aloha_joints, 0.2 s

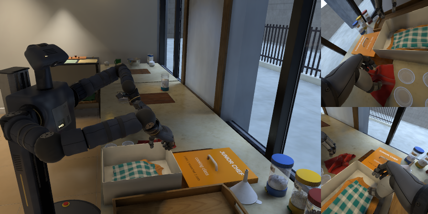R joints 97 35 -87 73 117 -63 2, 617 -89 193, -28 31 -91, 76 65 -2, 39, tips 15 20 124, 21 74 126, 4 74 126, -13 74 122, -28 77 109. L joints 118 58 -110 127 77 -58 56, 475 160 147, -2 -6 -100, -94 34 0, 48, tips 15 -15 124, 21 -78 125, 4 -79 125, -13 -79 121, -28 -81 109. Torso joints 560. Base. Camera 809 -985 707, -19 92 -35, 98 21 1
[2.055, 1.017, -1.914, 2.215, 1.336, -1.013, 0.974, 0.50, 0.015, -0.015, 0.124, 0.021, -0.078, 0.125, 0.004, -0.079, 0.125, -0.013, -0.079, 0.121, -0.028, -0.081, 0.109, 1.699, 0.619, -1.515, 1.277, 2.043, -1.100, 0.043, 0.41, 0.015, 0.020, 0.124, 0.021, 0.074, 0.126, 0.004, 0.074, 0.126, -0.013, 0.074, 0.122, -0.028, 0.077, 0.109, 0.560, 0.000, 0.000, 0.000]

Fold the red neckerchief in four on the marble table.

[2.030, 1.137, -1.938, 2.263, 1.313, -0.983, 0.846, 0.51, 0.015, -0.015, 0.124, 0.021, -0.078, 0.125, 0.004, -0.079, 0.125, -0.013, -0.080, 0.121, -0.028, -0.082, 0.109, 1.696, 0.621, -1.506, 1.276, 2.055, -1.093, 0.063, 0.42, 0.015, 0.019, 0.124, 0.021, 0.075, 0.126, 0.004, 0.075, 0.126, -0.013, 0.075, 0.122, -0.028, 0.076, 0.109, 0.560, 0.000, 0.000, -0.001]
